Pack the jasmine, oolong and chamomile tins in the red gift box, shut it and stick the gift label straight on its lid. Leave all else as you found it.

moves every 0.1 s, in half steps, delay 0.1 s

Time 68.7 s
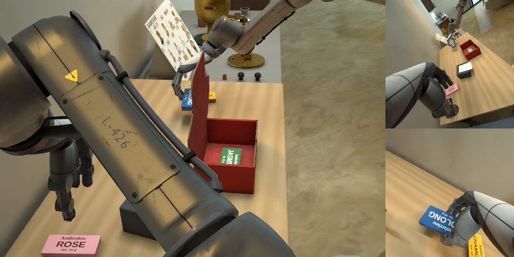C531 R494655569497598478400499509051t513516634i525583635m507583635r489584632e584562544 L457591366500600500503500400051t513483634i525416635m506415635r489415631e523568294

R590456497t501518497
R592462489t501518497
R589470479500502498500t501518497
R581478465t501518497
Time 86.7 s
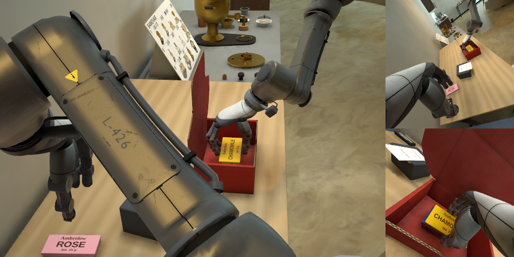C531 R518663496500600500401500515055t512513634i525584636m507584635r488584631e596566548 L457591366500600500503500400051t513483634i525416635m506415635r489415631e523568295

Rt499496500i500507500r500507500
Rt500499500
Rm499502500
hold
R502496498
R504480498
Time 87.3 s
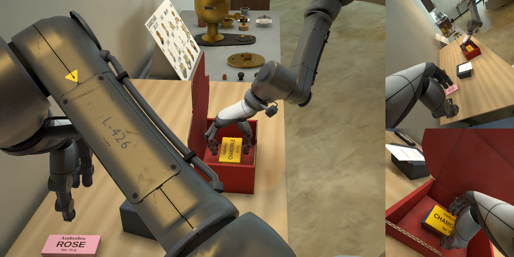C531 R518663496500600500401500515065t512510634i525591635m506592635r488592631e596566549 L457591366500600500503500400051t513483634i525416635m506415635r489415631e523568295

R506460500
R514438506
R521424517
R529428531
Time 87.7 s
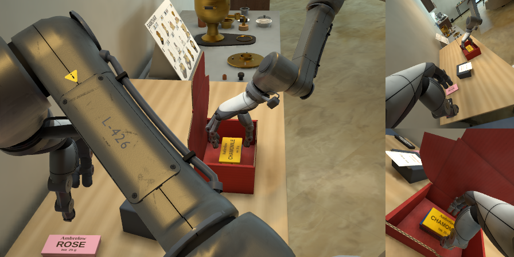C531 R519657496500600500401500515065t512510634i525591635m506592635r488592631e599561550 L457591366500600500503500400051t513483634i525416635m506415635r489415631e523568295

R531442541
R527462541
R519478535
R511490520
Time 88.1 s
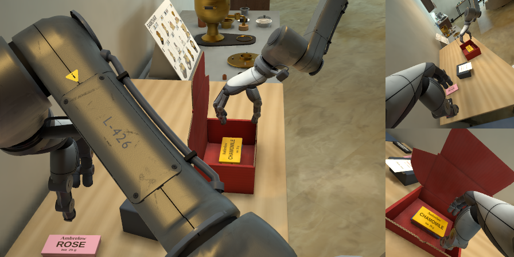C531 R525643505499600500401499515065t512510634i525591635m506592635r488592631e610549552 L457591366500600500503500400051t513483634i525416635m506415635r489415631e523568295

hold
hold
hold
R502498498502502500500 B499498500
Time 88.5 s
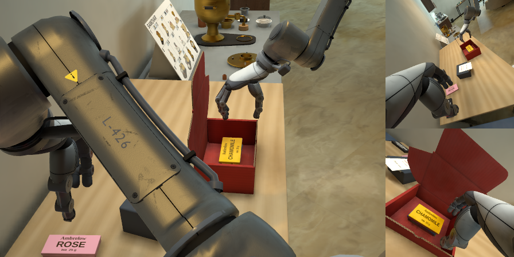C531 R526642508500600500401500515065t512510634i525591635m506592635r488592631e613547552 L457591366500600500503500400051t513483634i525416635m506415635r489415631e523568295

B497492500
R502498500500500500500 B494482500
B490471499
R506502508 B487462499
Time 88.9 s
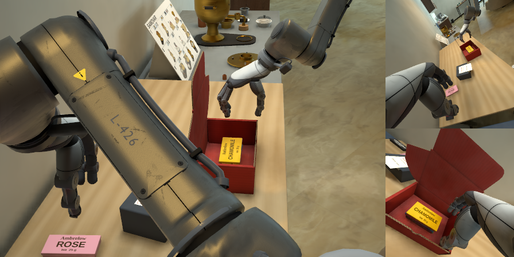C531 R528641510500600501401500516065t512510634i525591635m506592635r488592631e615547555 L458592368500600500503500400051t513483634i525416635m506415635r489415631e525568298

B484454499
B482447499
B480442498
B479439498
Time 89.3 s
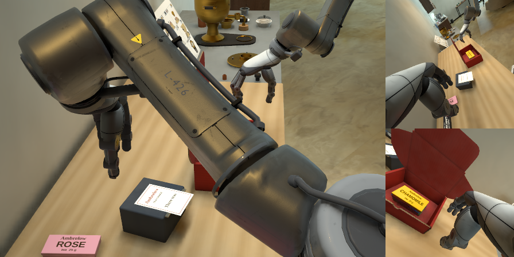C531 R540642532500600500401500516065t512510634i525591635m506592635r488592631e625547574 L469591391500600500503500400051t513483634i525416635m506415635r489415631e534568317

B479437498
B479437499
B479439499
B480442498
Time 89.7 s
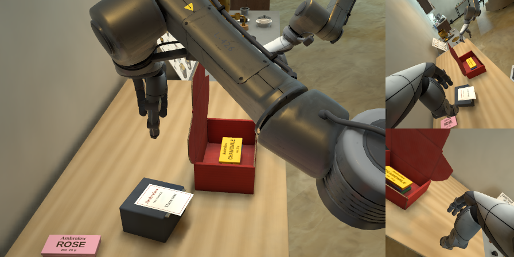C531 R553642559500600500401500517065t512510634i525591635m506592635r488592631e638547599 L482591417500600500502500400051t513483634i525416635m506415635r489415631e546568343

B481447498
B484453499
B487461499
B490471499
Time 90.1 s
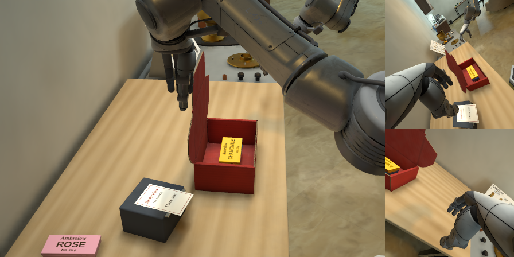C531 R564642578500600500401500517065t512510634i525591635m506592635r488592631e650547621 L492591437500600500502500400051t513483634i525416635m506415635r489415631e557568365

B493481500
B496490500
hold
hold
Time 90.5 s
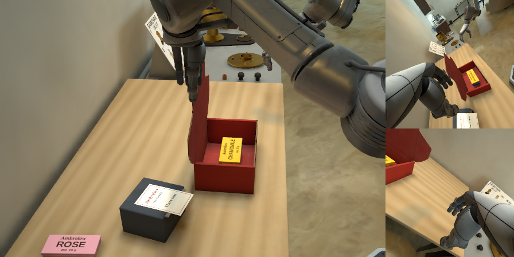C531 R569642587500600500401500517065t512510634i525591635m506592635r488592631e655548630 L497591446500600500502500400051t513483634i525416635m506415635r489415631e562568374

R502498498
hold
hold
hold
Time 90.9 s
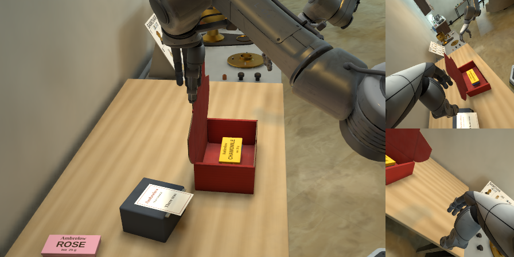C531 R568642586500600500401500517065t512510634i525591635m506592635r488592631e655547630 L497591445500600500502500400051t513483634i525416635m506415635r489415631e562568374

hold
hold
R488502490500490502500t500503500i500498500m500498500r500498500 L502506498502508504500
R475506483502476504500t501505500i500495500m500495500r500495500 L504516500504518510500
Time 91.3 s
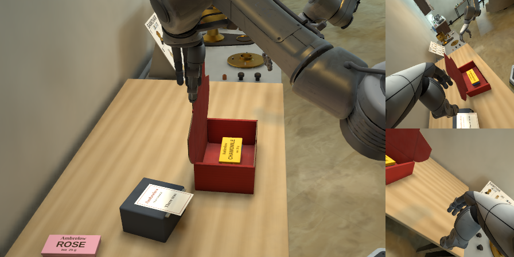C531 R568642586500600500401500516065t512510634i525591635m506592635r488592631e655547630 L497591446500600500501500400051t513483634i525416635m506415635r489415631e562568374

R455512475502460506500t501505500 L502532502505530516500
R441514466504448508500t501504500i500495500m500495500r500495500 L500544502509542522500
R431514460506438510500t500503500i500498500m500499500 L498554502511548526500
R429512456506434512500t500509499i500495499m500498499 L498560502513550526500
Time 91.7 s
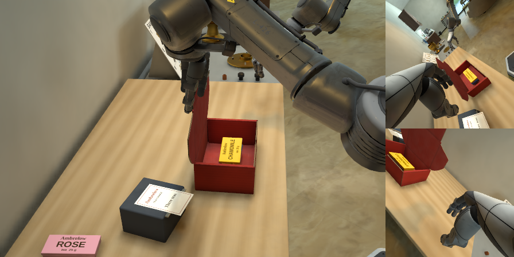C531 R557645581495600502401495484054t513515634i525586636m506586635r488586631e649551629 L496599447487599507475504403051t513483634i525416635m506415635r489415631e563573374

R429508456506432514500t500501500i500499500m500499500 L502564504513550528500
R433504458507432518500t500504500i500497500m500497500 L504564504515548528500
R437498460509432520500t499497500i500502500m500500501 L506564502517546529500
R441494460509434520500 L506564500519542527500
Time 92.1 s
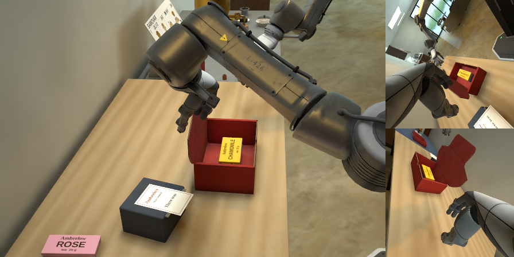C531 R543647572485599502419489442048t513519634i525583635m506584635r488585631e634554626 L495611449474594523445505417051t513483634i525416635m506415635r489415631e565583375

R445488460509436520500i500502500m500501500 L508558500517538525500
R449484462509434522500e427496464 L508552500515532522500
R451478464509434522500e433502464 L508536500511522516500
R455476465509436522500e439504464 L506522500508514510500
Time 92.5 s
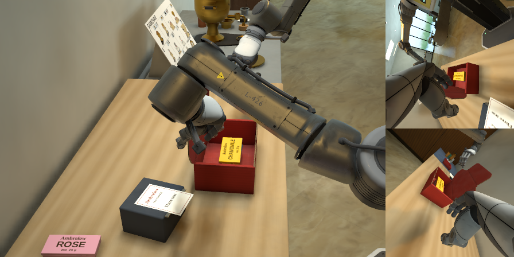C531 R529645563467594496466484407051t513517634i525585635m506585635r488585631e619551619 L496625450466583545421501438051t513483634i525416635m506415635r489415631e568592376

R459470465509436524500e441504462 L504510500
R463464467507436524500e443502460
R465456469507438524500
R469456469507440522500
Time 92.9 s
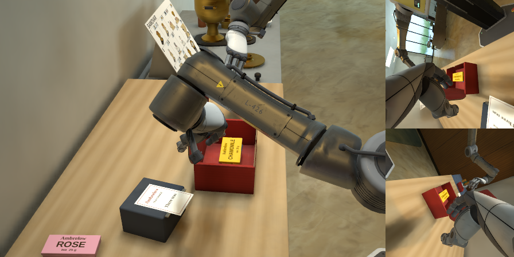C531 R519638555455588483516489402051t513517634i525585635m506585635r488585631e607551611 L496627450466581548419500442051t513483634i525416635m506415635r489415631e569595376

R473456471505446520500
R479460475503452518500
R487468484504466514500
R492480490504480508500
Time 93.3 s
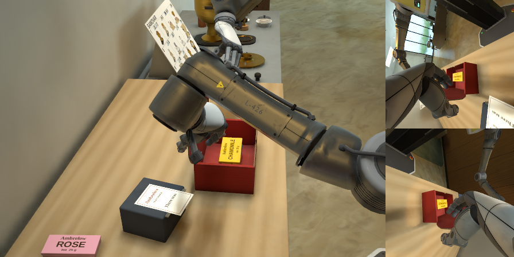C531 R513630550452582469550497414051t513517634i525585635m506585635r488585631e598551604 L496627450466581548419500442051t513483634i525416635m506415635r489415631e569595376

R498490494502490502500
hold
hold
hold
R498500496t500503500i500497500m500496500r500496500 L502500504t501497500i500503500m500504500r500504500
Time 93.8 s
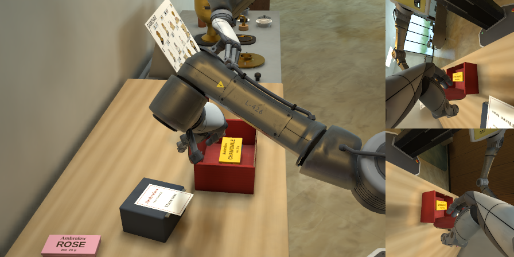C531 R512627548453581466559500419051t513517634i525585635m506585635r488585631e595550601 L496627450466581548419500441051t513483634i525416635m506415635r489415631e569595376

R494504490t501505500i500495500m500495500r500495500 L498502510t501495500i500505500m500505500r500505500
R487510482500500502500m500495500r500495500 L493508520m500505500r500505500
R483512475t501504500i500495500m500495500r500495500 L493512530t501496500i500505500m500505500r500505500
R487514472t500503500i500495500m500495500r500495500 L499514534500498500500t501496500i500504500m500505500r500505500
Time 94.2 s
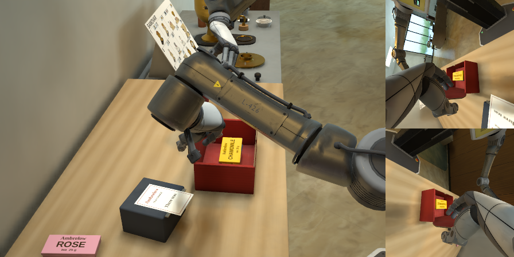C531 R510629545452581466559500419042t514521634i525580635m506580635r488580631e593552599 L495629453466581548419500442041t514478634i525420635m506421635r489420631e568595379

R491516470t500503500m500495500r500495500 L503514532i500504500m500505500r500505500
R497512472t500503500i500496500m500495500r500495500 L507512528t501497500i500504500m500505500r500505500
R499508476t500503500i500496500m500495500r500495500 L505508520t501496500i500504500m500505500r500505500e494500516
Rt500503500i500496500m500495500r500495500 L506504512i500504500m500505500r500505500
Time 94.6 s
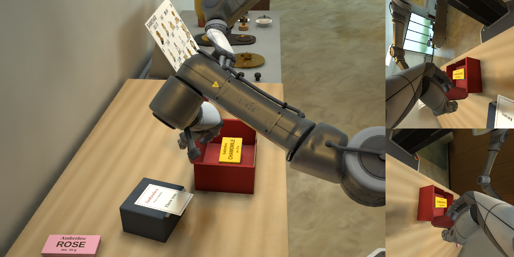C531 R507632540452581466559500419034t514524634i525575635m506574635r489574631e590554596 L495632459466581547419500441033t514475634i525425635m506426635r489425631e566597383

R502500496498500500500t500503500i500496500m500495500r500501500 Lt501496500i500504500m500505500r500505500
Rt500499500i500496500m500495500r500501500 Lt500501500i500504500m500505500r500505500
Ri500496500m500495500 Li500504500m500505500r500505500
Ri500495500m500495500 Li500505500m500505500r500500499
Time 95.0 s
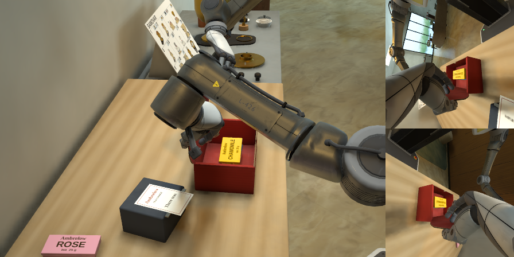C531 R507633538452581465559500419026t515526634i525569635m506567635r489573632e590555595 L495633461465581547419500441024t515473634i525431635m506433635r489431632e566597383

R504498498i500495500m500495500 Li500505500m500505500r500499499
R506498496i500495500m500495500 L504498498i500505500m500505500
Ri500495500m500495500 L506498498i500505500m500505500
R508496498i500495500m500495500 L508498498i500505500m500505500
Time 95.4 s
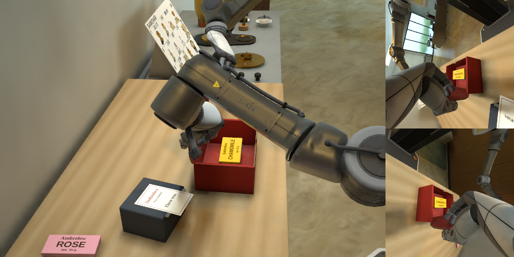C531 R508633538452581465559500419021t514525634i525563635m506561636r489573632e590555595 L496633461465581547419500441019t515474634i525437635m506440636r489430631e566597383

R510496498i500495500m500500499 L510498500i500505500m500505500
R512498496500502500500i500495500 L512498500500498500500i500505500m500501499r500499500
R514498494500504500500t500503500i500499500m500499500r500499500e502494502 L516498500500496500500t501492499i500502499m500502499
R516498491500508500500t501514498i499495498m500495499r500498499 L518498503500492500500t502480495i499507496m500505497r500501500
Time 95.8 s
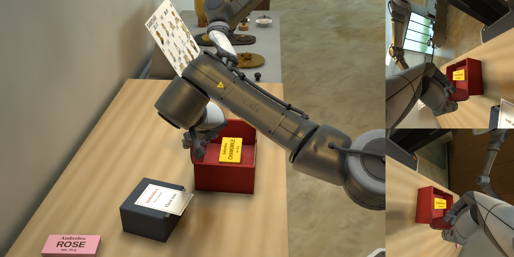C531 R509633538452581465558500419018t514524634i525558636m506559635r489573632e591555596 L497633461465581547420500440016t514475634i525442636m506443636r489430631e567598382

R516498487500514500500t502525494i498489495m500491497r500496499 L520498505500486502500t503471491i498511494m499508496r500503499
R518498485502522500500t502526492i497488494m500491496 L522498511500478502500t501483496i499506498m499507497r500502500
R521498481500530500500t501521493m499490496 L524498515500470500500t500489497m499510495r500501500
R519498477500538500500t500519493i499494496m499489494r500498500 L523498517500460500500t499488496i499504498m500512494r500501500
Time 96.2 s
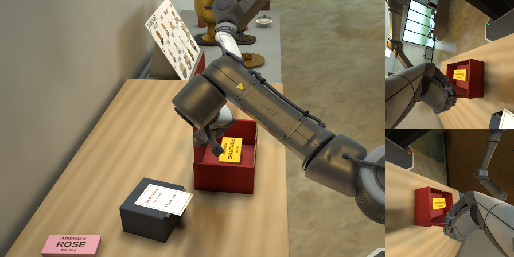C531 R512633535448581473547500412001t516536632i523550632m507556635r489569631e594552600 L501633462459581542428499430001t516464632i524450632m506443636r489432631e571601377

R517496475500544500500t501521492i499490496m499487494r500498500 L523500519502456500500t500484494i498506497r500502500
R513498472500548502500t501522492i498489496m500487494r500498500 L523500523502454500500t500480493i498506496r500503499
R511498470500548502500t501522492m500487494r500498499 L519498525500452500500t500479492i499507496
R509498470500548500500t501524491i495491496m499487494r500498500 L517500527500450502500t501477492i499510496m498512495r500502500
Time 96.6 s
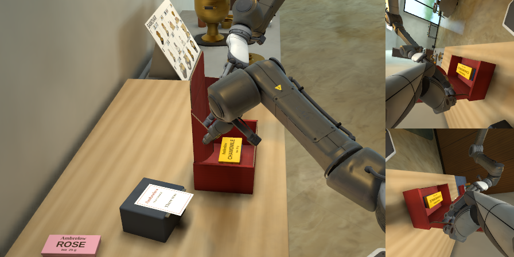C531 R515633530442581492515500401000t516536633i526547632m508553635r489567630e599549604 L505633466448581526455500411000t516464632i522451631m507445635r489435630e578606372

R505500468500548500500t501525490m497489495r500498500 L513500528502452502500t500477492i498511496m498513494
R501500468500546502500t501526490 L511500528502454502500t500476492r500501500
R499500470500544502500t501526490r500498500 L507500528500456502500t501474490i495508496m501514493r500502500
R495500470500542500500t501526490i496491495 L503498528500458502500t501474490
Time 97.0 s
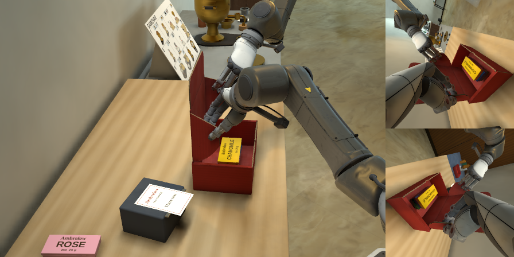C531 R516633525442581512480500402000t516535633i525547633m509552635r489564630e597547602 L507633471442581507489500401000t516464633i525453632m504447635r489436630e581615376

R495500472500538502500t501526490r500498500 L501500528500460502500t500474490i496510495
R499504474502530506500t501525490i497489494r500498500 L505504522502468506500t500475490i498512494m500512493r500502500
R507508478502524514500t501526490i501489495m497492496 L513508516502476514500t500475490
R516514487503514524500t501526490i500489495r500498500 L522514507503486524500t500475490i496511494r500502500
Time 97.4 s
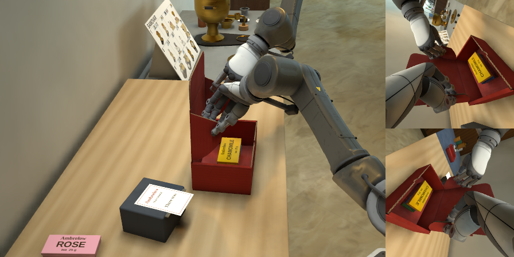C531 R515633520445579527455499411000t516535633i521548633m508551635r489562630e591547596 L508633476440580492515502401000t516464633i524452633m505448636r489438630e583624388

R526520493505504532500t501526490i499488494m498492495 L528520499505494532500t499475490i498512493r500502499
R532524497507498536500t501525490m500491494r500498499 L530524493505500536500t499475490
R532530499509496538500t501525490m501490494r500498499 L530528491503504540500t499475490
R530534501511494540500t501525490 L530534489501506542500t499475490
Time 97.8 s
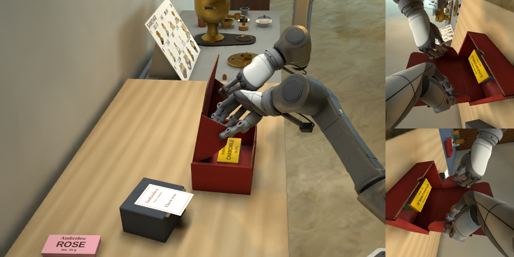C531 R519636519432566531453492412000t516536633i523549633m504552635r489560630e592561598 L512636476426567492518509402000t516464633i523452633m505448636r489440630e596635388

R530538503511492540500t500525491e520582503 L528536487501508542500t498475490
R530542505513488540500t500525491e518572499 L526538487501510544500t498475490i498513493
R528544507515486540500t500525490i497488493m501489493e518566497 L524540485499512544500t498475490
R524544509517486539500t500525490e514560492 L521542483495512542500t497475490
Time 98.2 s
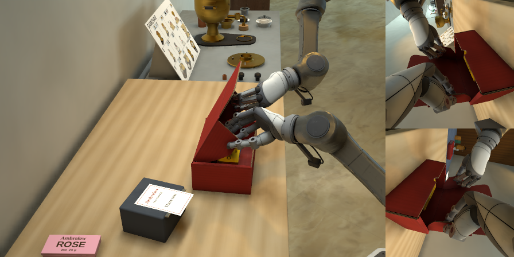C531 R525641519414541530462486409000t516536633i523548633m504552635r488560630e596578599 L518642474409541498509514401000t516464633i523452633m505448636r489441629e617644385

R520542509519486535500t500525490i497488493m500490494e512552490 L516538485493512540500t497476490
R516536506515490526500t500525490i496488494m497493497e506536490 L512530488495510530500t497476491i497512494
R512526506509494518500t500525490i496487493m497493496 L508520492497508520500t497476491
R508516504506496508500t500524490m498492495 L504510494t496476491
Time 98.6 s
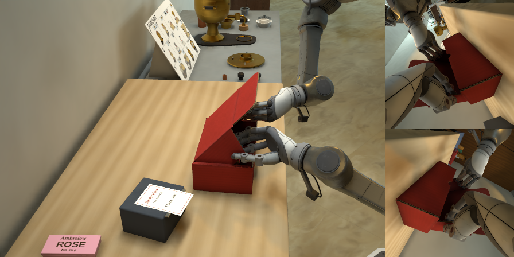C531 R528648520404515525474488404000t516536633i524549633m508552635r489559629e599588598 L521648472401515506496511401000t516464633i524452633m505448636r489441629e634650389

Rt499523491m499489493 L500502496500500504500t496476491i497513493
R502506504t499523491i497485492 Lt496477491
Rt499523491m498491495 Lt496477491i497514492
Rt499518494i498489494m498493496 L500498496t495477491
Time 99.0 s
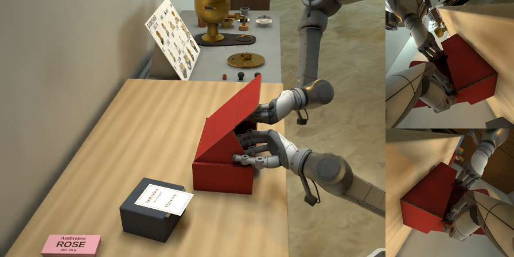C531 R529649520403510523476488404000t516537633i523549633m508552635r489559629e599589597 L521650471401511508493511401000t516464633i523451633m505448636r489441629e637651391

Rt500506498i499496498m499498499 Lt495477491
Rt500499500i499500500m501500500 Lt495477491
Ri500501500m501500500r500501500 Lt495477491
Rt500499500m500500499r500502500 Lt494477491
Rt500499500i500500499m499500499 Lt494477491
Rt500497500i500502499m500502499r500504500 Lt494477491
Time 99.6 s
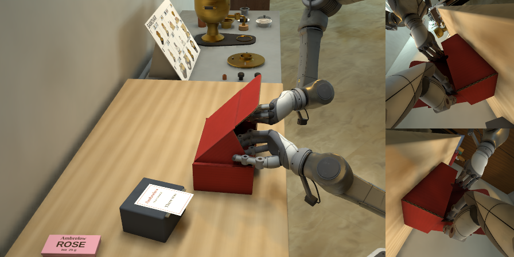C531 R529649520403510523476488404002t516535633i523552634m509555636r489560629e599589597 L521650471401511508494511401000t516464633i523451633m505448636r489441629e637651391

Rt499494501i500510500m500508500r500508501 Lt494477491i497514492
Rt498491501i501516500m500514499r500512501 Lt493477491
Rt498489500i501520500m498518499r500513501 Lt493477491
Rt498489500i501517501m499512499r500513501 Lt493477491
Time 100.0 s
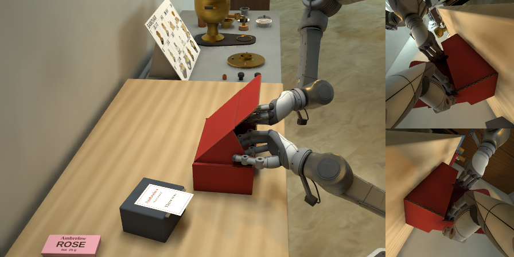C531 R529650521403511523476489404016t515530634i523561634m509563635r489568630e599589597 L521650471401511507494511401000t516464633i524452633m505448635r489441629e637651390

Rt498489500i501513501m498512500r500512501 Lt493477491
Rt498489501i501510502m499511501r500511500 Lt492477491
Rt498489500i500510501m499512501r500511500 Lt492477491
Rt498489500i500510501m500511501r500511500 Lt492477491
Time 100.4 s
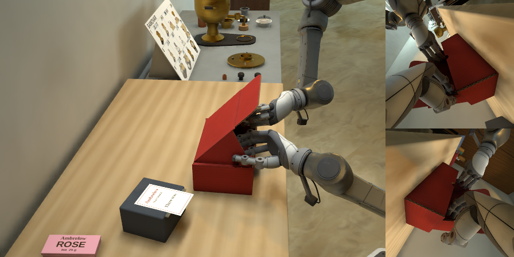C531 R529650521403511523476489404045t513517634i525579635m507578635r489583631e599589597 L521650471401511507494511401000t516464633i524452633m505448635r489441629e637651390

Rt498489500i500511500m500511500r500511500 Lt492477491
Rt498489500i500511500m500511500r500511500 Lt492477491
Rt498489500i500511500m500511500r500511500 Lt492477491
Rt498490499i500511500m500511500r500511500 Lt492477491
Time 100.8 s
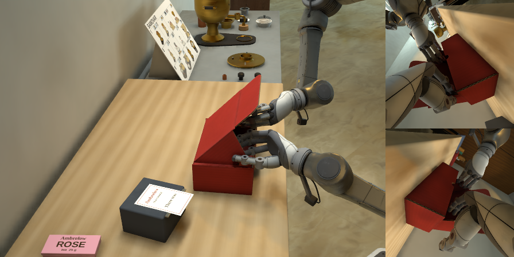C531 R529650521403511523476489404077t510501634i525595636m506595635r488598631e599589597 L521650471401511507494511401000t516464633i524452633m505448635r489441629e637651390

Rt499492499i500510500m500511500r500509500 Lt492477491
Ri500509499m500510500r500507500 Lt492477491
Ri500507499m500507500 Lt492477491i496514492
Ri500504499 Lt492477491
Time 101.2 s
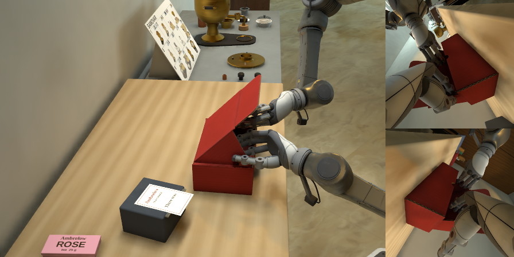C531 R529650521403511523476489404100t509491633i525607636m507607636r488610631e599589597 L521650471401511507494511401000t516464633i524452633m505448635r489441629e637651390

Lt492477491
Lt492476491
Lt492476491
R504498498 Lt492476491
R510498496498502500500 Lt492476491
R520496495496506500500 Lt492476491
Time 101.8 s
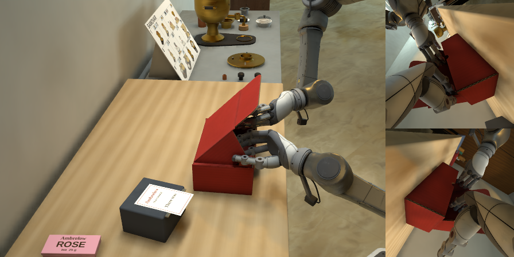C531 R529650521403511523476489404104t509490633i525613635m507612636r488613632e599589597 L521650471401511507494511401000t516464633i524452632m505448635r489441629e637651391

R534492495488508494500 Lt492476491
R544488501478512487500 Lt492476491
R542484511467514481500e525500525 Lt492476491
R535480521459512473500 Lt492476491
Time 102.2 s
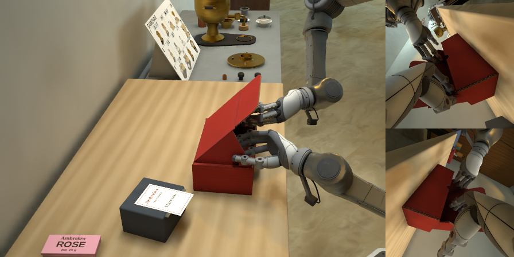C531 R536649521406518528469482407104t509490633i525613635m507612636r488613632e603592599 L521650471401511507494511401000t516464633i524452632m505448635r489441629e637651390

R527478533453512467500 Lt492476491i496515492
R521476541449512462500 Lt492476491
R519476545447512460500e548448554 Lt492476491
R517476545445510460500e552444552 Lt492476491i496515491
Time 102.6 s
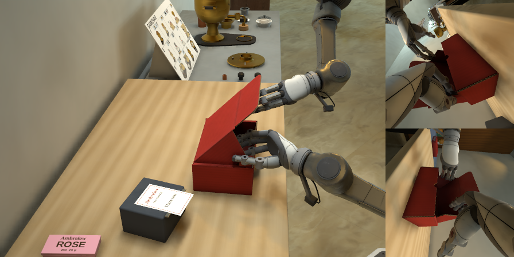C531 R542646527417550525453462420104t509490633i525613635m507612636r488613632e611586609 L521650471401511507494511401000t516465633i523452633m505449635r489441629e637651390

R517476545445510460500e559446548 Lt492476490m500510494
R517476545447512460500e559444544 Lt492476490
R509470536451512464500e551450534 Lt492475490m500508495
R497464524459510471500e537458523 Lt492475491m498503499
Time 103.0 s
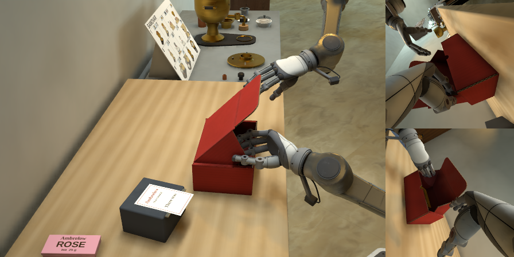C531 R546642537439579504433451444104t509490633i525613635m507612636r488613632e624574620 L521649471401511507494511401000t516465633i523453632m508450635r489441629e637651390

R484456507467510475500e512458510 Lt492475491m498502499
R472446491475510479500 Lt492475491
R459434475484510486500 Lt493473490i495517491m499507496
R447424460492510490500 Lt492473490m499508496
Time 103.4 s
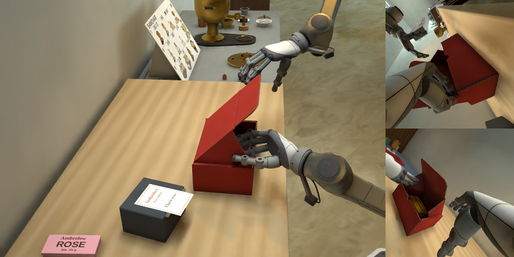C531 R545635539454588488421453461104t509490633i525613635m507612636r488613632e627564623 L521649471401511507494511401000t516465633i524453632m507449635r489441629e637651391

R440418448498510492500e425438464 Lt492473490
R436420438502508492500e415430451 Lt493473490
R436430430504506490500e412430439 Lt493472489
R442446424506506486500e410432425 Lt493472489
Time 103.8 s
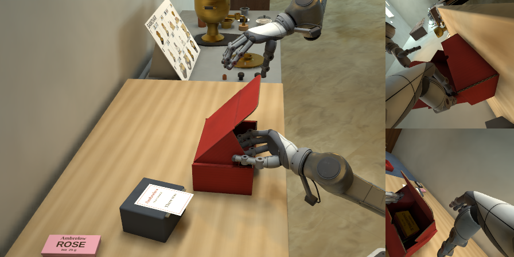C531 R533619530461591485415458469104t509490633i525613635m507612636r488613632e613551615 L521649471401511507494511401000t516465634i523453633m506450635r489441629e637651391

R449466416509504482500e409432411 Lt493472489
R455484411509500478500 Lt493472489
R465500415509498476500 Lt493472489
R474510423509498478500 Lt493472489
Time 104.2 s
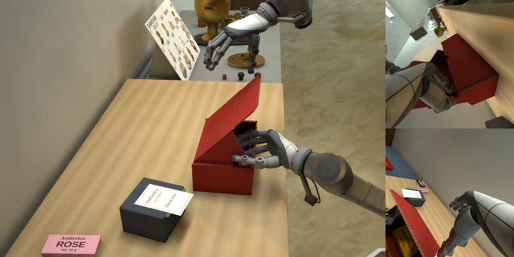C531 R520610511474596491409473470104t509490633i525613635m507612636r488613632e594537597 L521649471401511507494511401000t516465634i523453633m506450635r489441629e637651391

R484512443506498484500 Lt493472489
R491506464504500490500e474480451 Lt493472489
R497500484502500494500e487486472 Lt493472489
Re494496488 Lt493472489
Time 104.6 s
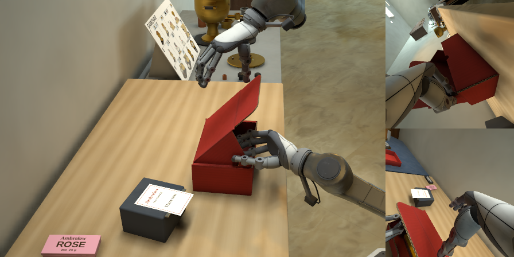C531 R516613498487599496406487468104t509490633i525613635m507612636r488613631e584530582 L521650471401511507494511401000t516465634i523453633m506450635r489441629e637651391

Lt493472489
Lt493472489
Lt493472489
Lt493472489
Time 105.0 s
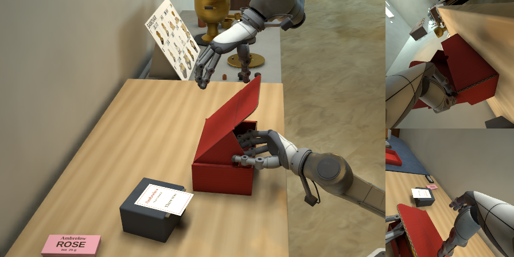C531 R516613498489599496406488467104t509490633i525613635m507612636r488613631e584529581 L521650471401511507494511401000t516465634i523453633m506450635r489441629e637651390

Lt496486496i498509496m500503498
Lt500501500i500501500m500501500
Li501500500m500499500r500499500
Li503499500
Lt500500499i501498500m500499500r500498500
